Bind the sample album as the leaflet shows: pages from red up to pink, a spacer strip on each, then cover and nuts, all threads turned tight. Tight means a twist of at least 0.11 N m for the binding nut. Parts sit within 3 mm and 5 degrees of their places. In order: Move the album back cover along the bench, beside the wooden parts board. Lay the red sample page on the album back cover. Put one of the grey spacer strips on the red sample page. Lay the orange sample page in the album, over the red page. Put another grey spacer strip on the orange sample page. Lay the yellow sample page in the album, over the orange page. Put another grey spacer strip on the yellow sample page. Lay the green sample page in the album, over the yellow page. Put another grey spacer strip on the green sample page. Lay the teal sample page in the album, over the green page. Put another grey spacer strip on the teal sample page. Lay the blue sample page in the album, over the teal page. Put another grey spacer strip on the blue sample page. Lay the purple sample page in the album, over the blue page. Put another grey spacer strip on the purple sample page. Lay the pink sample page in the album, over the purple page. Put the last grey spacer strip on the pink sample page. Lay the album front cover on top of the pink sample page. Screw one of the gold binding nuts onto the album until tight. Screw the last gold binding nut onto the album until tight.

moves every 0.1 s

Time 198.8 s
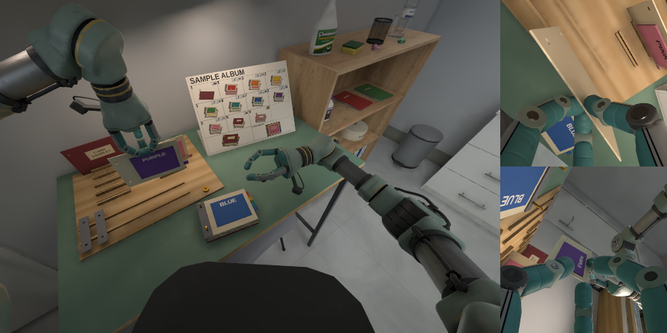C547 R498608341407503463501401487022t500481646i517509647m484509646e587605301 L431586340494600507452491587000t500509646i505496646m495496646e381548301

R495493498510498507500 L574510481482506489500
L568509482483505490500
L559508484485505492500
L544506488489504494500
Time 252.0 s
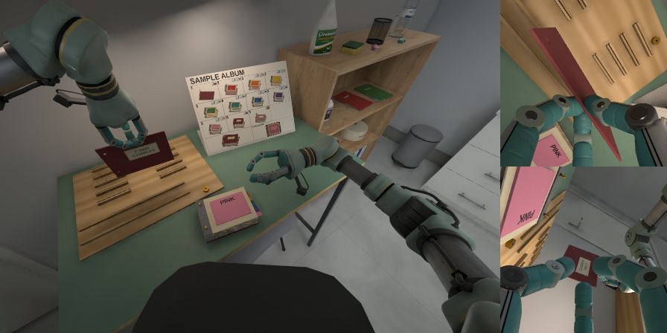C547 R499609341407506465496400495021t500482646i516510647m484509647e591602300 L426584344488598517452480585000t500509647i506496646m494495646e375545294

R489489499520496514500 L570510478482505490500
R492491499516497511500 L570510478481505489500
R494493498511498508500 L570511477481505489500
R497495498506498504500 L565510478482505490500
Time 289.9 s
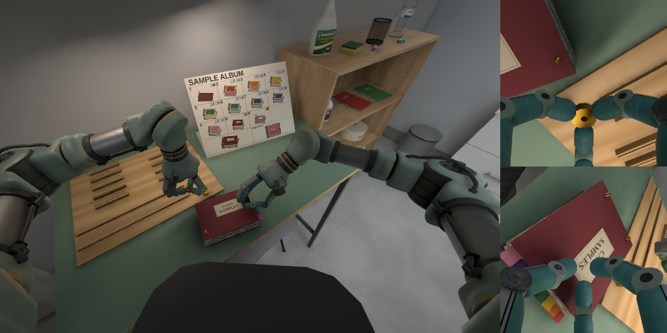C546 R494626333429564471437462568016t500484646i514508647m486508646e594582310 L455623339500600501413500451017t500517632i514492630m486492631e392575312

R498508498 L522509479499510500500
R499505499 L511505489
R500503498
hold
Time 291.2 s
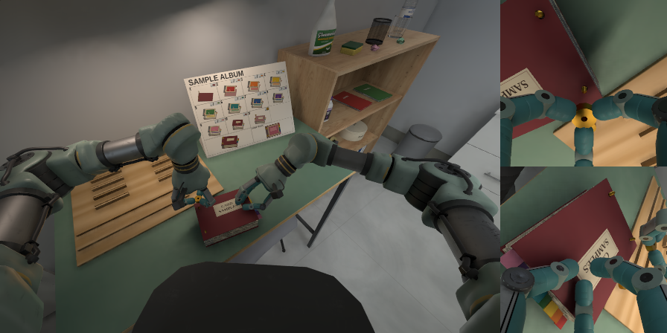C546 R493628333429564471438461568014t500486646i514508647m487508647e593583310 L461626334500600500409500458017t500517632i514492630m486492631e395578313

Rt500493502 L500499499
Rm497499500
Rt500493502 L500499499
Rt500493503
R501503499t500493503
Rt500492503m497500501
hold
Rm497501501
Lt500496497i496502498m504502498
hold
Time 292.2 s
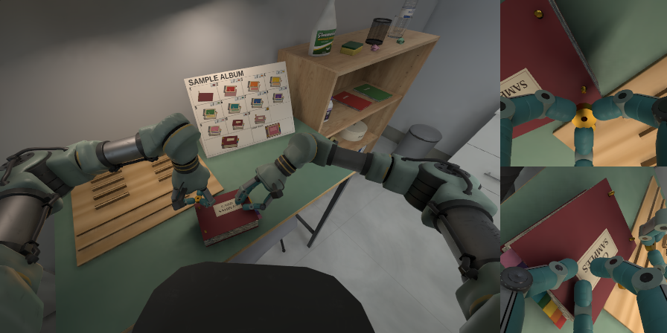C546 R493628333429564471438461568015t500485646i514508647m487507646e593583311 L461626334500600500409500458017t500517632i514492630m486492631e395578313

Rt500491503
hold
R501504498 L500499499
Rm497502501 L500501497
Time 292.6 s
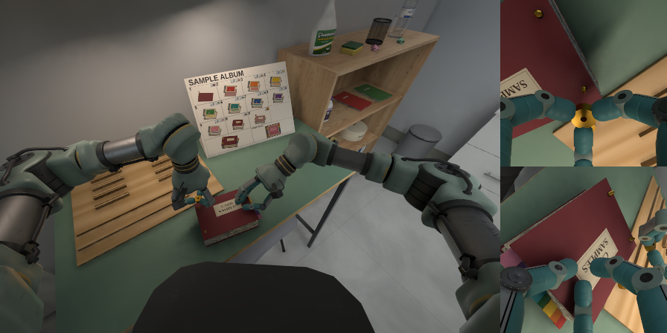C546 R493628333429564471438461568015t500485646i514508647m486507646e593583311 L461626334500600500409500458017t500517631i514492631m486492631e395578313

Rt500491504 L500504495500500501500
Rt500490504m496502501 L500507493500500502500
L500507492
L500506493500500502500
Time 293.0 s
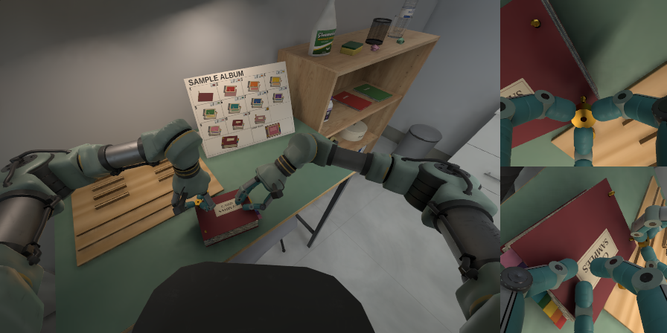C546 R493628333429564471438461568016t500485646i514508647m486509646e593583311 L461629332498600500409498458017t500517631i514492631m486492631e395579313

L500504495
Rt500489504
hold
Rm497500502
hold
Rt500488505
Rt500488504 L500500499
R501505498t500488504m497500501 L500502499
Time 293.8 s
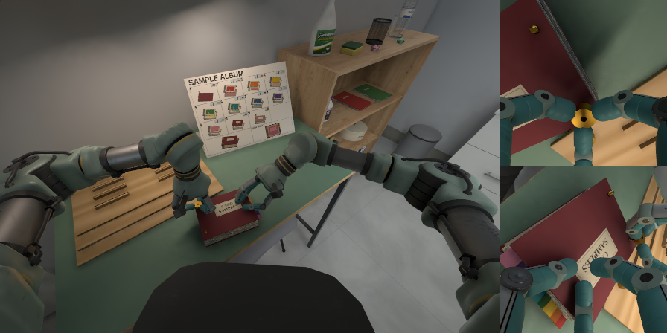C546 R493628333429564471438461568016t500485646i514508647m486508647e593583311 L460630331497600500409498458017t500517631i514492631m486492631e395580313

L500503499
R501504498t500488504 L501504499
L501504499
L501505499t500497499m505503497
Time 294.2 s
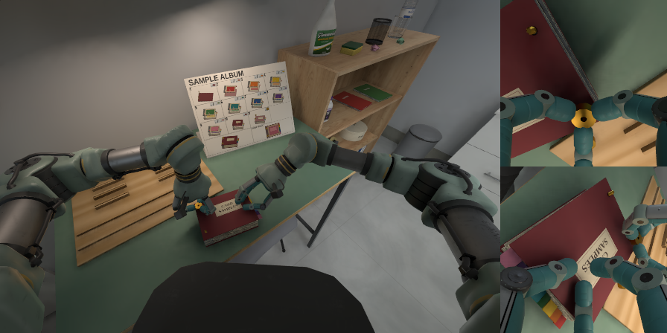C546 R493628334429564471438461568016t500484646i514508647m486508647e593583311 L461631331497600500409497458017t500517631i514492631m486492631e395581313

L500504499
Rm498500500
hold
L500499499
hold
hold
Rt500489504
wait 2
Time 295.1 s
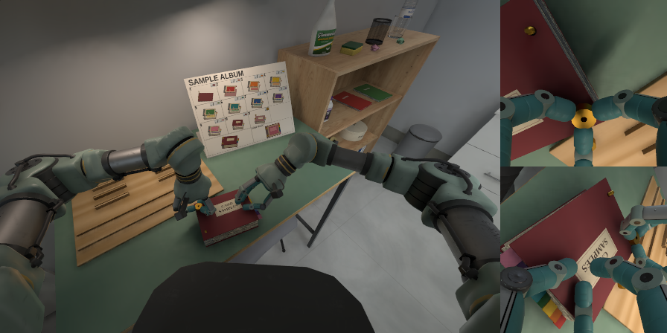C546 R493628334429564471438461568016t500484646i514508647m485508647e593583311 L460632331497600500409498458017t500517631i514492631m486492631e395581313

Rm499499501 L500499499501500499500t500496498i494503497m505503497
L500499499500504498500t500495497m506504496
L500499499500523498500
Rt500489503 L500499499499544499500
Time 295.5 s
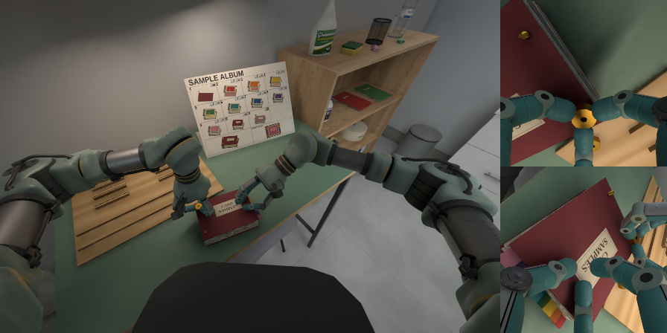C546 R493628334429564471438461568016t500484646i514508647m486508647e593583311 L461632331499600500404499472017t500517631i514491631m486492631e394581312

L500499499500560500500
Rt500490503m499500500 L500499499500563500500i494504496
L500499499500480500500
hold
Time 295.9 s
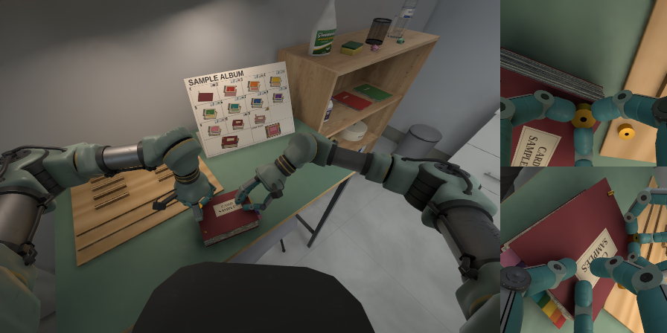C546 R493628333429564471438461568016t500484646i514508647m486508647e593583311 L461632331499600500401499512017t500516631i514492631m486492631e393576313

hold
hold
hold
Rt500491504 L500498499500493500500t500498499i497502498m503502498
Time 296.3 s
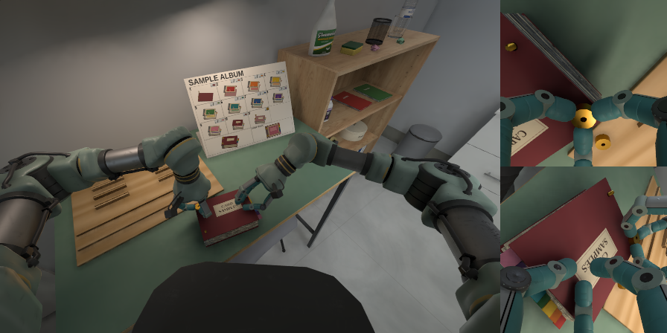C546 R493628333429564471438461568016t500484646i514508647m486508647e593583311 L461632331499600500402499481017t500516631i514492631m486492631e394579312

Rm499500500 L500497499500485499500t500501501i501500501m499500501
L500497499500474499500t500498500i497501499m503502499
R501505498 L500498500501469499500t500495498i493503497m507505497
Rm499499500 L501499499500475500500t500493497i491504495m508506495
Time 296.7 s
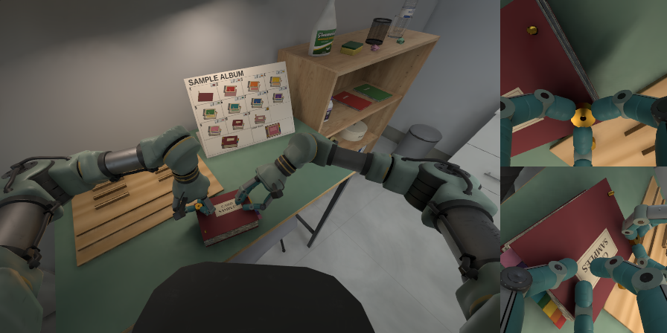C546 R493628333429564471438461568016t500485646i514508647m486508647e593583311 L460632331500600500410500457017t500517632i515492631m486491632e394582311

R501504498
L501499499500496500500
L500499500
Lm508504495
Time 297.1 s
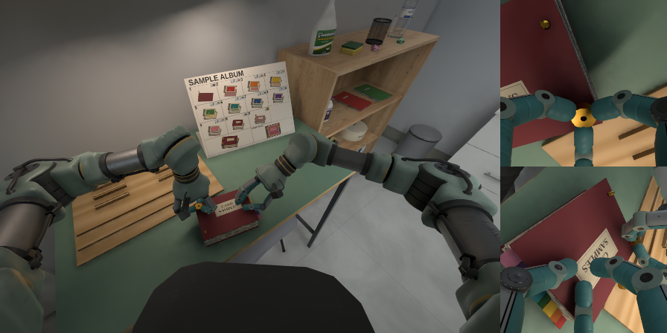C546 R493628333429564471438461568016t500485646i514508647m486508647e593583311 L461632331500600500415500447016t500516632i514492631m486492632e394583311

L500499499500504500500
L500499499500523500500
L500499499500545501500
L500498500500562501500
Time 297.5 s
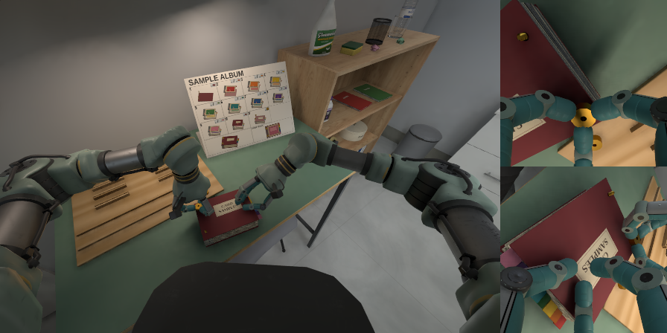C546 R493628333429564471438461568016t500485646i514508647m486508647e593583311 L460632331500600500403500477016t500516632i514492631m486492632e394581312

L501499499500567500500
L501499499500568500500
L500499499500568500500
L500498500500568500500
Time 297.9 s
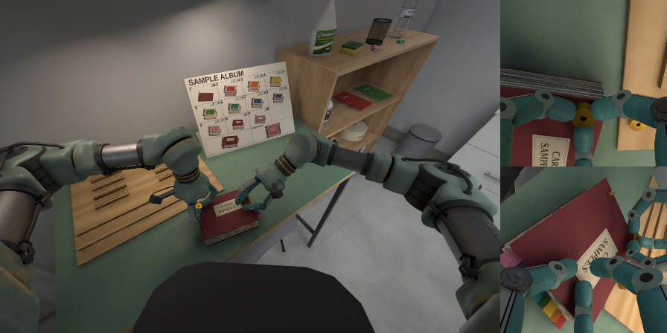C546 R493628333429564471438461568016t500485646i514508647m486508647e593583311 L461632331500600500412500547016t500516632i514492631m486492632e393573313

L500498500500568500500
L500499500500568500500
L500499499500568500500
L500499499500568500500
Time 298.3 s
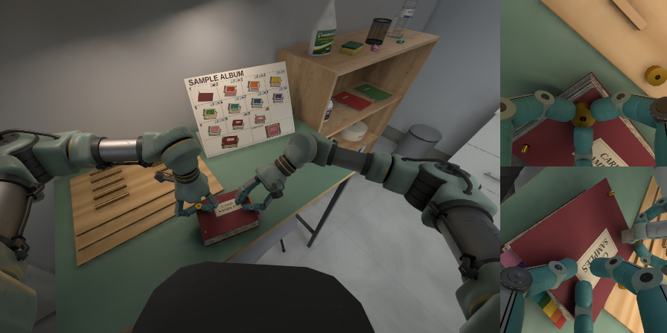C546 R493628333429564471438461568016t500485646i514508647m486508647e593583311 L461632331500600500485500599016t500516632i514491631m486492632e393567314

L500499499500568500500
L500499499500568500500
Rm500498500 L500498499500568500500
L500498499500568500500
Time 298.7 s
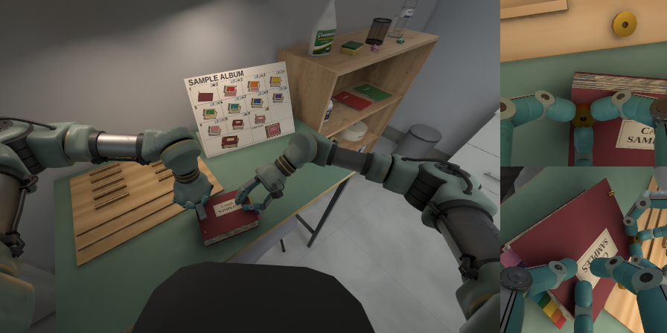C546 R493628333429564471438461568016t500485646i514508647m486508647e593583311 L460632331500600500562500578016t500516632i514491631m486492632e393560315

L500498500500568500500t500495496i494505495
Rm499499500 L500499500500568500500
L500499500500568500500
Rm499500500 L501498500500568500500
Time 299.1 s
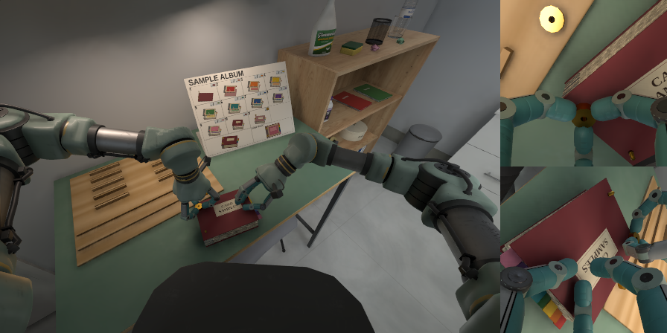C546 R493628333429564471438461568015t500485646i514508647m486507646e593583311 L460632331500600500599500517016t500516632i514492631m486492632e394554316

L501498500501568500500
L501498499500568500500
L501498499500569500500e508480503
L501498499500569500500
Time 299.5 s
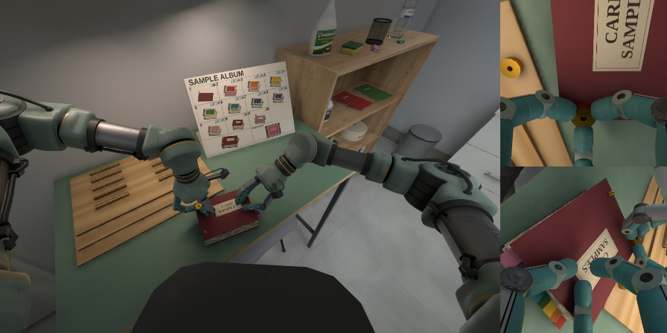C546 R493628333429564471438461568015t500485646i514508647m486507646e593583311 L461632331500600500572500431016t500516632i514492631m486492632e396548317

Rm499501501 L500498500500568500500
L500498500500568500500
L501499499500568500500t500496498i495503498m507503496
L501498499500569500500t500498499i498501499m502501499
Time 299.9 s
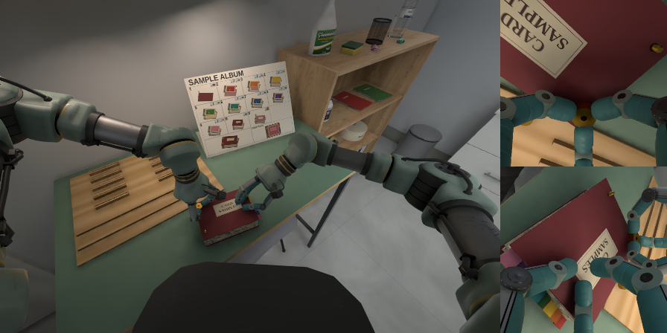C546 R493628333429564471438461568016t500485646i514508647m486508647e593583311 L460632331500600500498500400017t500517632i514492631m486492632e398542318

L501498499500565500500t500501500i500499500m499500500
L500498499500545500500t500502500i502499500m498499500
L500499499500523500500t500503500i503499500m497498500
Lt500504500i504498500m497497500
